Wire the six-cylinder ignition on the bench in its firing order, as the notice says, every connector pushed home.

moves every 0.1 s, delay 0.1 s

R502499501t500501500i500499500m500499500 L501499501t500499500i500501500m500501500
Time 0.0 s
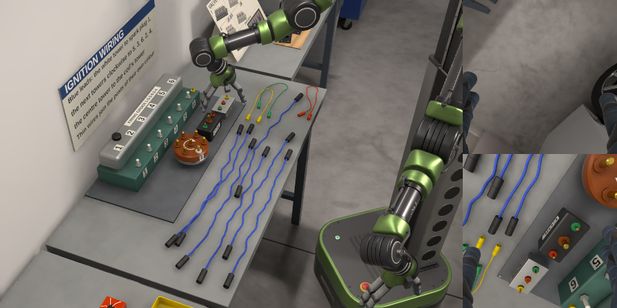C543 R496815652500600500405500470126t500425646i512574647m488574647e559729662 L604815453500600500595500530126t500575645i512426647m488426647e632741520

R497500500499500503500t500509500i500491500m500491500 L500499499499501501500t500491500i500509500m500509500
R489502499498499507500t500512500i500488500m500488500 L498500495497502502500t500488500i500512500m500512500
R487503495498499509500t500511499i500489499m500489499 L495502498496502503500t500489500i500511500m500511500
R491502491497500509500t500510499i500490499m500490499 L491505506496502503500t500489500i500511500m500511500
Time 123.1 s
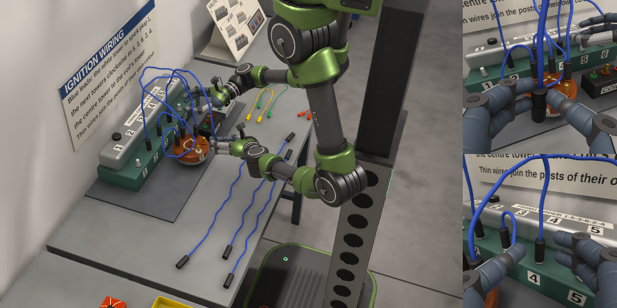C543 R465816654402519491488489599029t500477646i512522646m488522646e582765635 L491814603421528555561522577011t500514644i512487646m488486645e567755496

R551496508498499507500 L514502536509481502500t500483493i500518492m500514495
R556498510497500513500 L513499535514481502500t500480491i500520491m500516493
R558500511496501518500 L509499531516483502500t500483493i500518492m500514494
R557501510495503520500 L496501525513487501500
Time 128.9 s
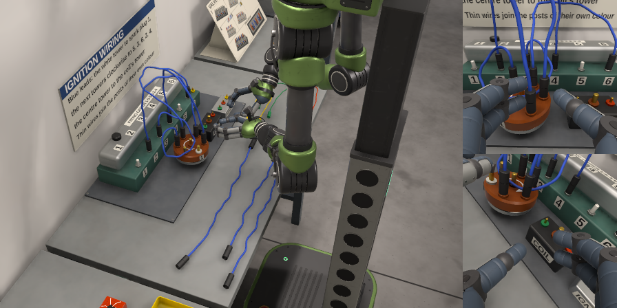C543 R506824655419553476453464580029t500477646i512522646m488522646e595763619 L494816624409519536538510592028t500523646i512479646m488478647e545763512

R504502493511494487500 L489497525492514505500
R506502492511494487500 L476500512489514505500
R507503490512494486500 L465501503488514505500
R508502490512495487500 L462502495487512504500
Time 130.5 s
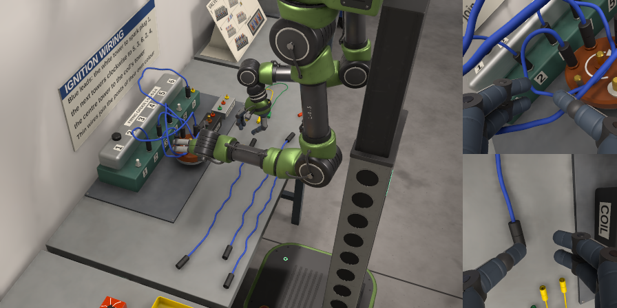C543 R518837643475596512412472539029t500477646i512522646m488522646e601763631 L461820597434551555574558535015t500519642i512486644m488488644e560763522

R507511495510496492500 L497499448477511496500t500498501i500501501m500499502
R504506496507497495500 L497499445477511495500t500502503i500498503m500494505
L496500441477511495500t500503503
R499500495502499499500 L495502433476510495500i500498502m500490504
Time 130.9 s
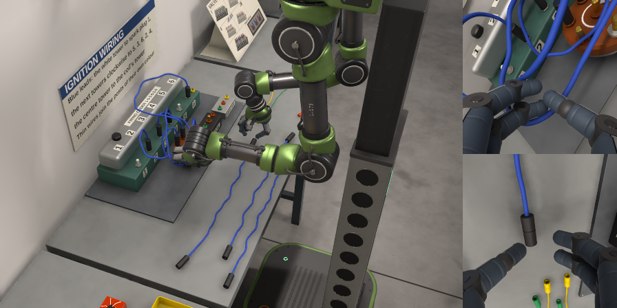C543 R522842643484596522408477532029t500477646i512522646m488522646e598764633 L461820584444566550579560511000t500514642i512493643m488503641e559763526

R498498493501500500500 L498501493501500500500m500489504 B500500500
L499501490500500501500 B500500500
L499500490499501501500i500500501
hold
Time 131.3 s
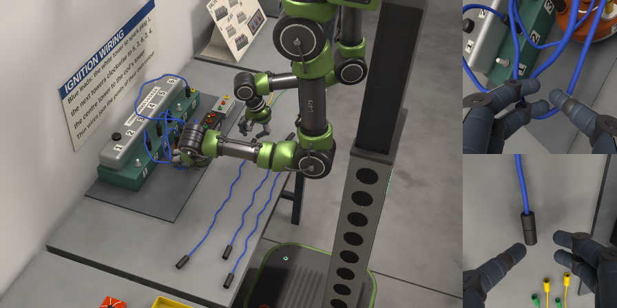C543 R521842643485596524408478531029t500477646i512522646m488522646e597764634 L461820581447570548582558505004t500519645i512492644m488504641e558763527

hold
Li500501500m500491504
L498501489t500495499
R500499497 L498501490
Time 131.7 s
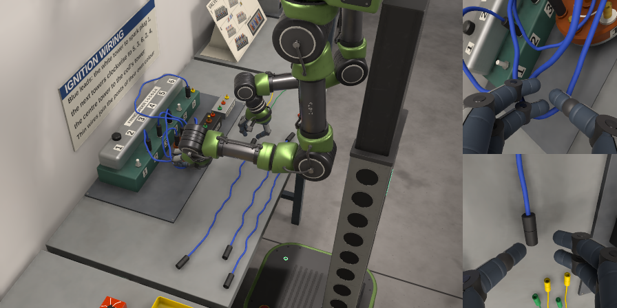C543 R522842643484596524408477531029t500477646i512522646m488522646e597764634 L462820582448569549582557506004t500518645i512492645m488503641e558763527

L498500490
L498500491t500495498i500501500m500492503
L499500492m500493503
hold
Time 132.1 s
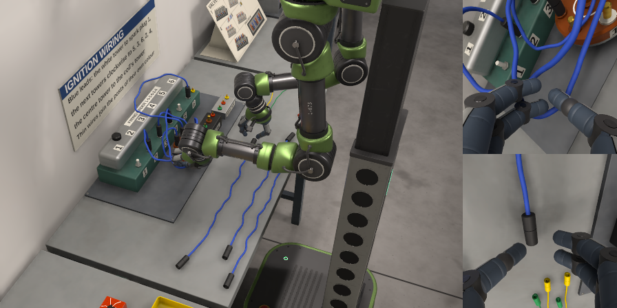C543 R522842643485596524408477531029t500477646i512522646m488522646e597764634 L462820582448570549582557506003t500518646i512493645m488503642e558763527

L499500493t500495498
L499500493
L499500494
Lt500496499i500499501m500493503
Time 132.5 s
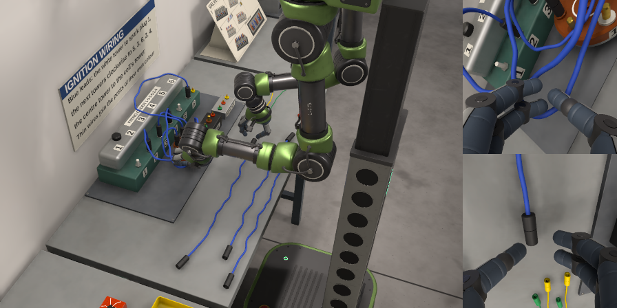C543 R522842643485596524408477531029t500477646i512522646m488522646e597764634 L462820583448570549582558505002t500517645i512494645m488502642e558763526

Lt500497499
Lm500493503
L499500492t500498499
L503499488m500493503
L508498484
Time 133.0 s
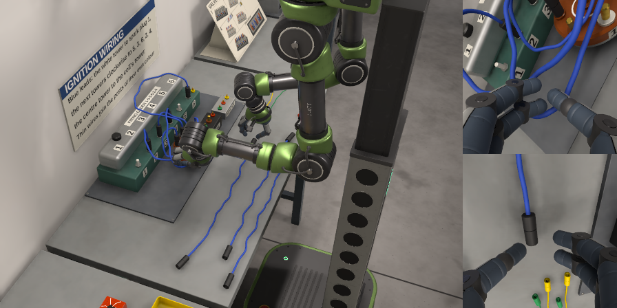C543 R522842643485596524408477531029t500477646i512522646m488522646e597764634 L462820583448570549582558505003t500517646i512493646m488501643e558763526

L513498480
L517498476i500499501
L518497473t500498500
L519497471
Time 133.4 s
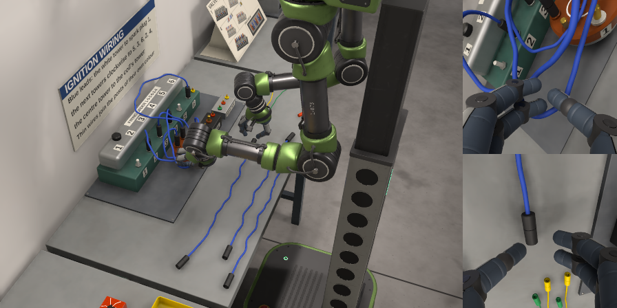C543 R522842643485596524408477531029t500477646i512522646m488522646e598764634 L466819581448570549581558505003t500517646i512493646m488501643e562763525

L519497468
L521498465t500497499i500501500m500494503
L498500495500500500500i500502500m500495503 B500500500
Lt500496498m500496502
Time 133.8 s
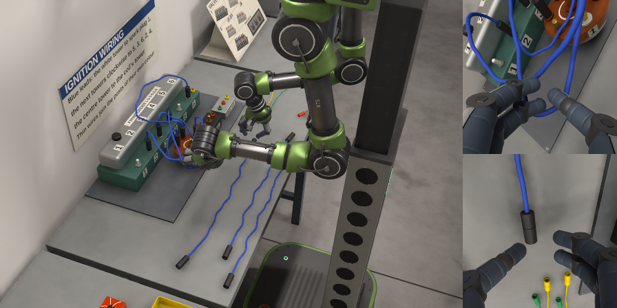C543 R522842644485596523408478531029t500477646i512522646m488522646e598764634 L471818579447568550581558506004t500517647i512492647m488500644e569761525

L492501496499501500500t500495498i500502500
Lm500497501
hold
L502500492i500501500
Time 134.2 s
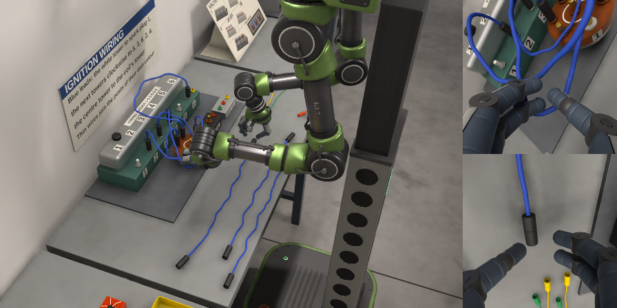C543 R522842642485596524408477531029t500477646i512522646m488522646e598764634 L469818580447567552581558509003t500517647i512494647m488500645e566762525

L502500492
L501500492
L501500492
Lm500498501
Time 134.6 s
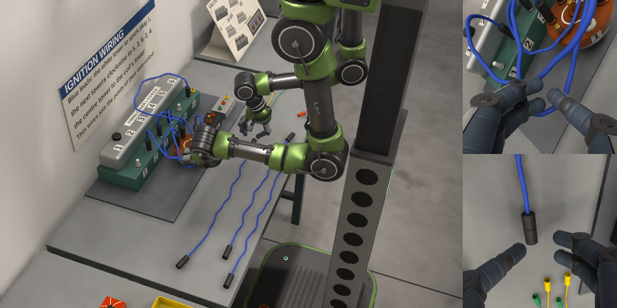C543 R522842643485596524408477531029t500477646i512522646m488522646e598764634 L469818581447567551581558508002t500516647i512495647m488500645e566762524

hold
hold
Lt500495498
hold
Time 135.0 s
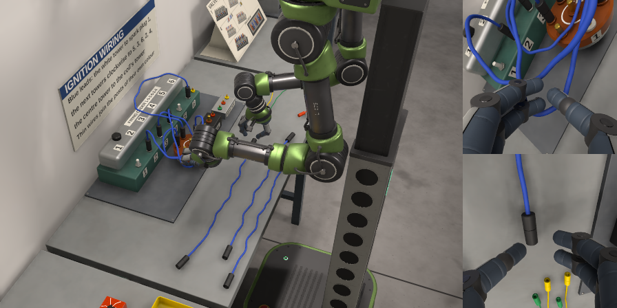C543 R522842643485596524408477531029t500477646i512522646m488522646e598764634 L469818581447568551581558508002t500516647i512495647m488500645e566762524

hold
L500500497
L500500502
L499501508
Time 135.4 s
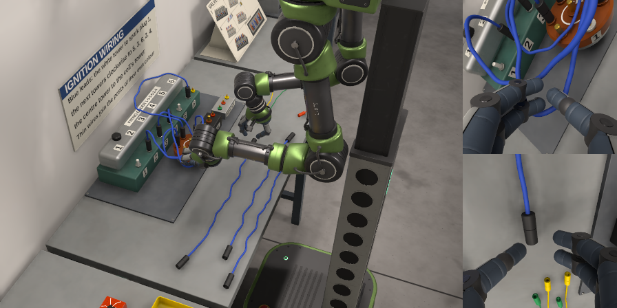C543 R522842643485596524408477531029t500477646i512522646m488522646e598764634 L469818582447568551581558507001t500516647i512495647m488500645e566762524

L499501511
L499500516i500501500
L499500519
L499499520
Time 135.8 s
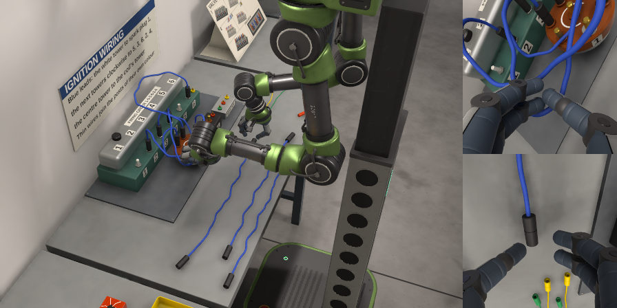C543 R521842642485596524408477531029t500477646i512522646m488522646e598764634 L468818585447569550581558506000t500511645i512496647m488499646e563762523

L499499519
L500499513
L501500507
L501500503
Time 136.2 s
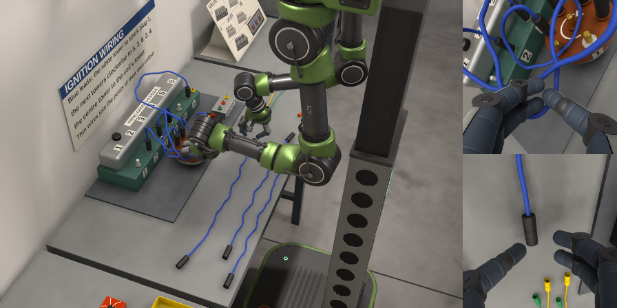C543 R522842642485596524408477531029t500477646i512522646m488522646e598764634 L468818590447569550581558506000t500511645i512496646m488498646e560763523

Li500492500m500491500
Lt500509501i500482500m500483501
Lt500512500i500477499m500482500
Lt500510500i500479499
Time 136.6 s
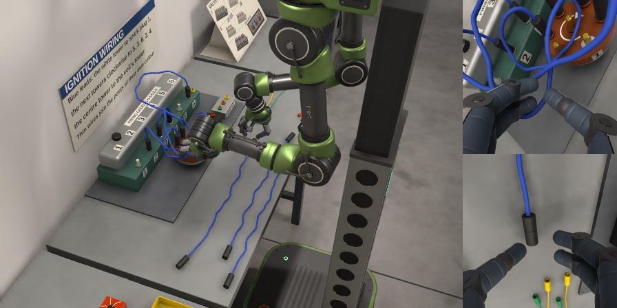C543 R522842642485596524408477531029t500477646i512522646m488522646e598764634 L468818591447569550581558506012t500516646i512486646m488487647e560763523

Li500485499m500494500
Li500491500
Li500496500
Li500500501
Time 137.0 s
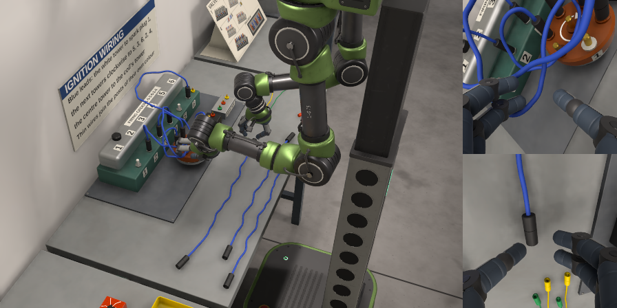C543 R522842642485596524408477531029t500477646i512522646m488522646e598764634 L468818591447568550581558506033t500523645i512469645m488478647e560763523

Li500503501
L503497500i500504501
L507493502i500505501
L511490503i500505501
L513487504i500505501
L514486504i500505500
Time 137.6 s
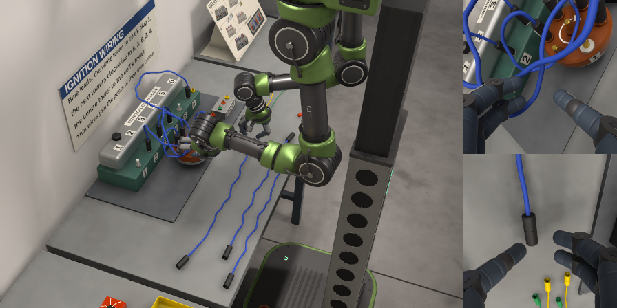C543 R522842642485596524408477531029t500477646i512522646m488522646e598764634 L469817591447569550581558506030t500523645i512474647m488478647e561763522

L514487504i500504500
L511490503
L507494501
hold
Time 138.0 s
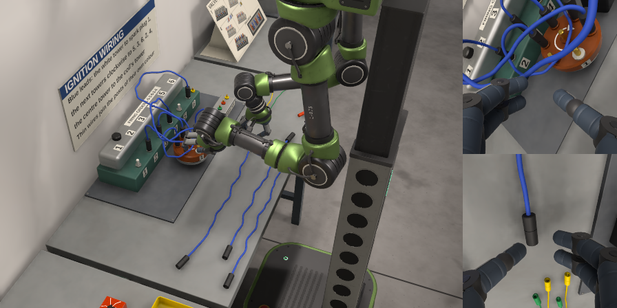C543 R522842642485596524408477531029t500477646i512522646m488522646e598764634 L473813593447569550581558506027t500523645i512479647m488478647e563762520

hold
Li500499500
hold
L502498500
L505494500i500498500
L509490500
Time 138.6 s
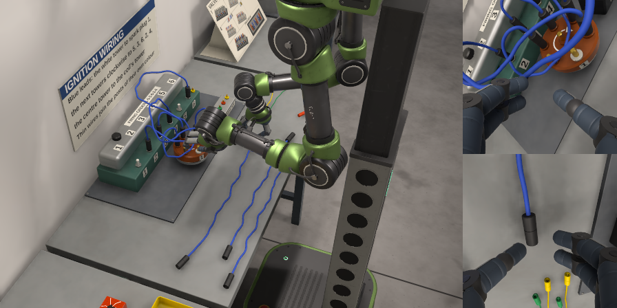C543 R522842642485596524408477531029t500477646i512522646m488522646e598764634 L474812593447568550581558506027t500523645i512479647m488478647e563762520

L512486500
L515485499
L516483499
L517483499
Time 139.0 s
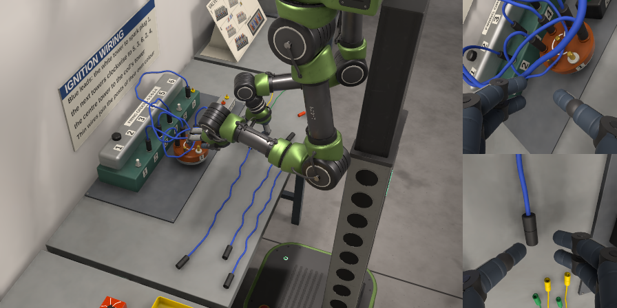C543 R522842642485596524408477531029t500477646i512522646m488522646e598764634 L477808593447568550581558506028t500523645i512478647m488478647e565761518

L515484500
L514486500
L509490500
hold
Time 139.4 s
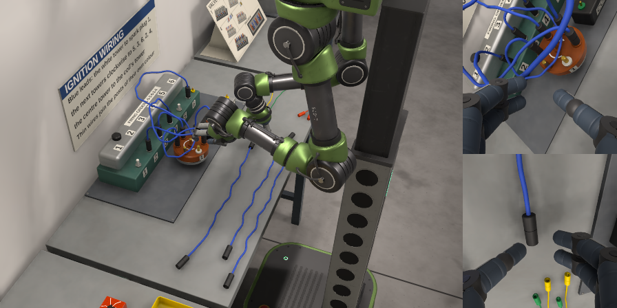C543 R522842642485596524408477531029t500477646i512522646m488522646e598764634 L482803593447568550581558506028t500523645i512478647m488478647e568760514

hold
hold
L501500499
L500500494
L499499488
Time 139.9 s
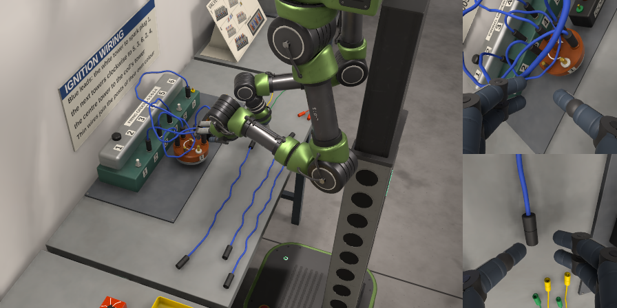C543 R522842642485596524408477531029t500477646i512522646m488522646e598764634 L483802593447568550581558506028t500523645i512477647m488478647e568759514

L498499483
L498499482
L498499486
hold
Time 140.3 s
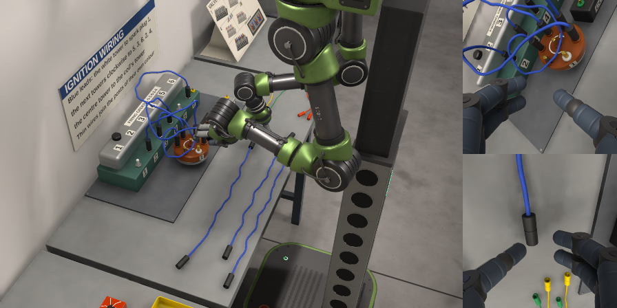C543 R522842642485596524408477531029t500477646i512522646m488522646e598764634 L483802588447569550581558506028t500523645i512478647m488478647e571759515

hold
hold
hold
hold
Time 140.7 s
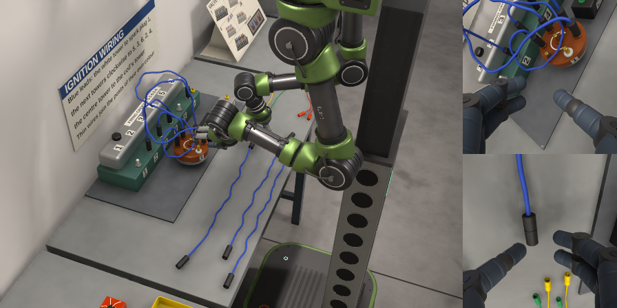C543 R522842642485596524408477531029t500477646i512522646m488522646e598764634 L482802586447568550581558506028t500523645i512477647m488478647e572759515

hold
hold
hold
hold
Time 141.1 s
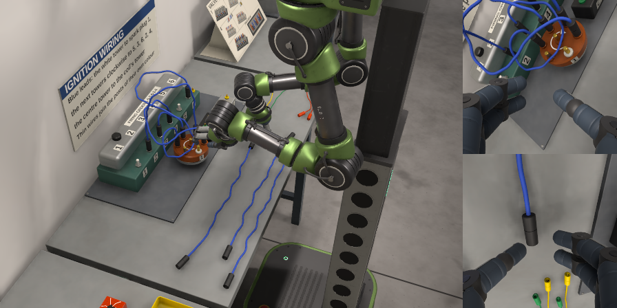C543 R522842642485596524408477531029t500477646i512522646m488522646e598764634 L482802586447568550581558506028t500523645i512478647m488478647e572759515

hold
hold
hold
L500506500502500498500
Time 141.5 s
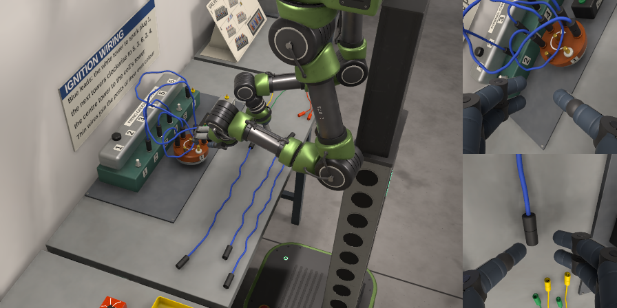C543 R522842642485596524408477531029t500477646i512522646m488522646e598764634 L482802586447568550581558506028t500523645i512478647m488478647e572759515

L498512499504501495500
L495522499508501491500
L493529499511502488500
L490532499515501487500
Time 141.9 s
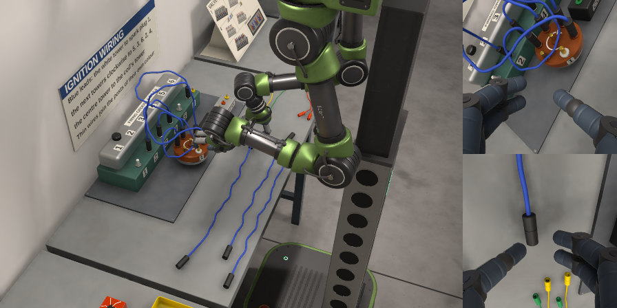C543 R522842642485596524408477531029t500477646i512522646m488522646e598764634 L481806586452569554585553508028t500523645i512478647m488478647e572759518

L489532499517501487500
L488528498519500488500
L487524498521499489500
L486519497522499491500
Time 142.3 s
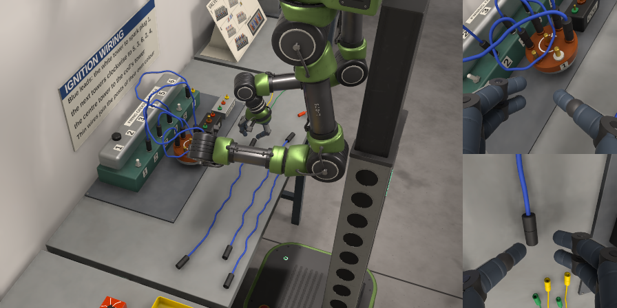C543 R522842642485596524408477531029t500477646i512522646m488522646e598764634 L478817586462563568591537516028t500523645i512478647m488478647e567762525

L484515497523498493500
L483510496523497494500
L482508495523496495500
L482505494523496496500
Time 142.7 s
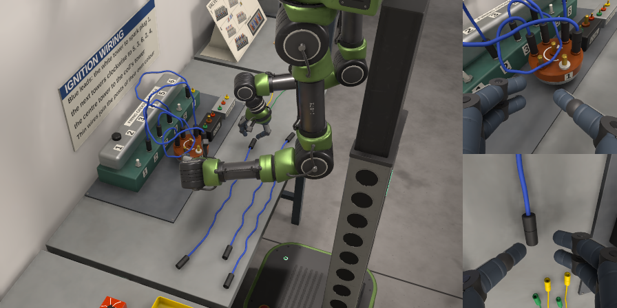C543 R522842642485596524408477531029t500477646i512522646m488522646e598764634 L473821586466547581594524526028t500523645i512478647m488478647e558763530

L481503493523495497500
L480500491523494498500
L479498490523493499500
L479497488522492499500
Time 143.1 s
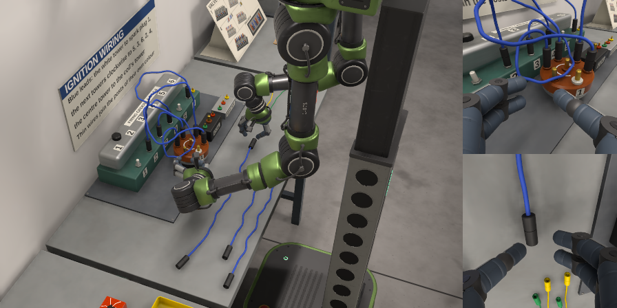C543 R522842642485596524408477531029t500477646i512522646m488522646e598764634 L466822584462526589593513536028t500523645i512477647m488478647e548765532

L478496488521492500500
L477496496519492500500
L476496507515493500500
L478497520509495500500
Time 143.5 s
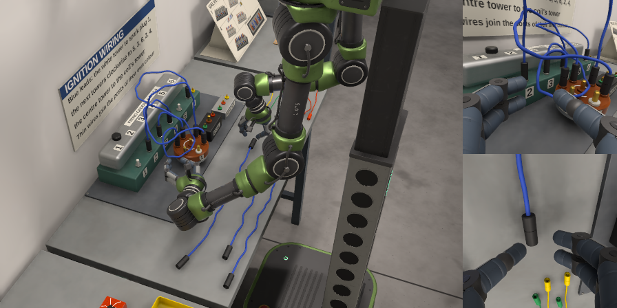C543 R522842642485596524408477531029t500477646i512522646m488522646e598764634 L459820581455505589589503545028t500523645i512477647m488478647e538765531

L480499529
L482499534
L483499536
L486495535
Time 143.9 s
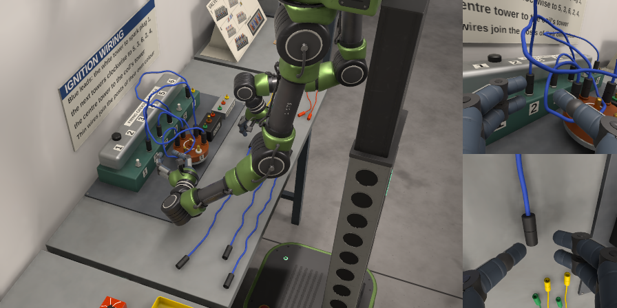C543 R521842642485596524408477531029t500477646i512522646m488522646e598764634 L451820590452500588588500548028t500523645i512477647m488478647e530764532

L489490532
L495482525
L500474517
L505468511
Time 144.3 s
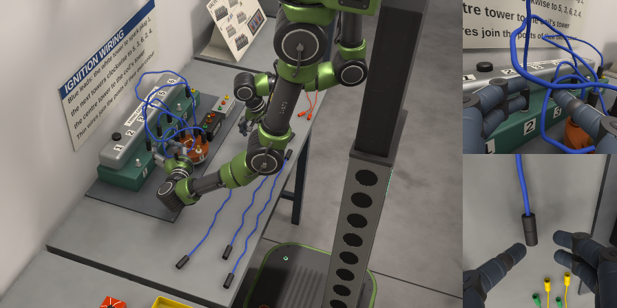C543 R521842642485596524408477531029t500477646i512522646m488522646e598764634 L448816600452501588588500548028t500523645i512477647m488478647e527763534

L508466508
L509466508501500500500
L509468508
L510469509
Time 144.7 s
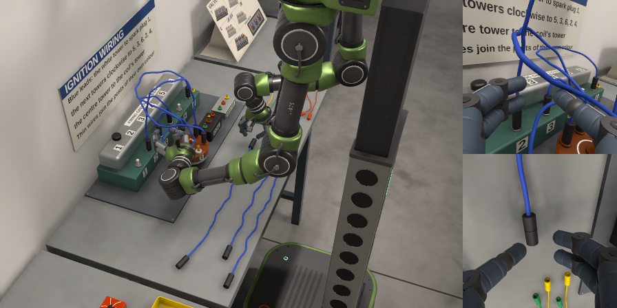C543 R522842642485596524408477531029t500477646i512522646m488522646e598764634 L450806603452501588588500548028t500523645i512478647m488478647e535764533

L510471510
L511472511
L512473511
L512474511
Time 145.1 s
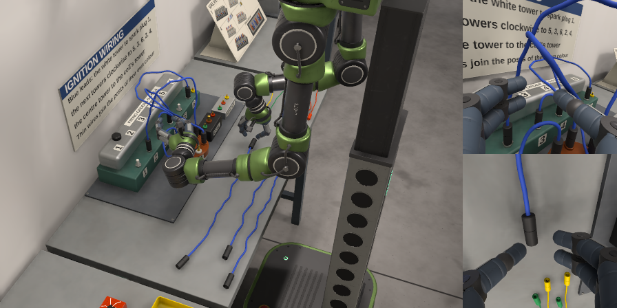C543 R521842642485596524408477531029t500477646i512522646m488522646e598764634 L453797606452501588588500548028t500523645i512477647m488478647e542765532

L512475511
L512476511
L511479510
L507485506
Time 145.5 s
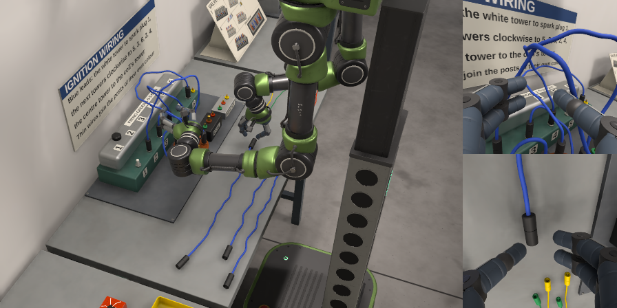C543 R522842642485596524408477531029t500477646i512522646m488522646e598764634 L456789610452501588588500548028t500523645i512478647m488478647e547765531

L505492503
hold
hold
hold
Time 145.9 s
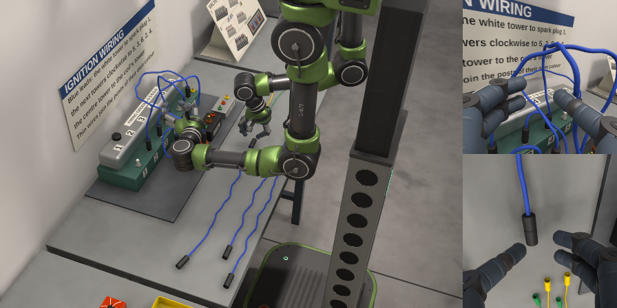C543 R521842642485596524408477531029t500477646i512522646m488522646e598764634 L457786611452500588588500548028t500523645i512478647m488478647e549765530

hold
L502498506
L504496511
L506495513
L507496510
L508499498
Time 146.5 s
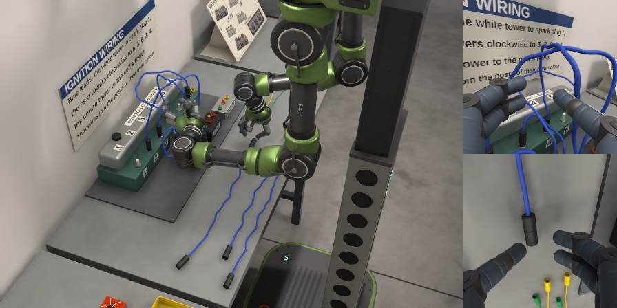C543 R521842642485596524408477531029t500477646i512522646m488522646e598764634 L458786614452500588588500548028t500523645i512478647m488478647e549765530

L509501485
L510503476
L510504471
L510505470
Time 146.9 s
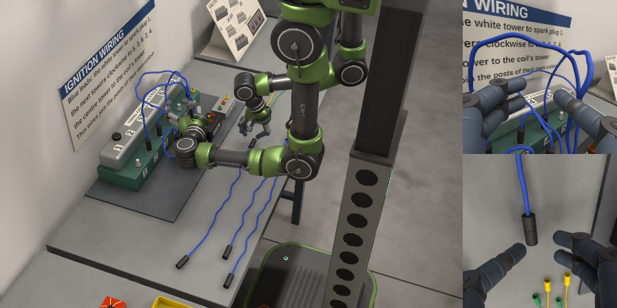C543 R522842642485596524408477531029t500477646i512522646m488522646e598764634 L460786611452500588588500548028t500523645i512477647m488478647e552764529

L510505467
L510506463
L509507459
L509508456
